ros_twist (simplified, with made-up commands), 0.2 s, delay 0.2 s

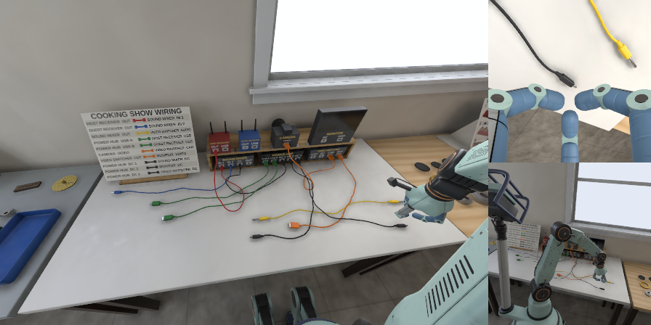R 247 -387 86, 6 -23 -97, 10 -97 23, 13, tips 0 -15 133, 12 7 133, -13 8 133. Base. Head -8 45. Camera 61 199 596, 70 -10 -71, -14 -99 0

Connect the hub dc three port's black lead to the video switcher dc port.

twist: {linear: {x: -0.003, y: -0.009, z: -0.100}, angular: {x: -0.21, y: 0.04, z: -0.10}}
gripper: {position: 0.013}
thumb: {thumb_x: 0.000, thumb_y: 0.000, thumb_z: 0.000}
index: {index_x: 0.000, index_y: 0.000, index_z: 0.000}
middle: {middle_x: 0.000, middle_y: 0.000, middle_z: 0.000}
cmd_vel: {linear: {x: 0.000, y: 0.000}, angular: {z: 0.00}}
head: {pan: 0.00, tilt: 0.00}
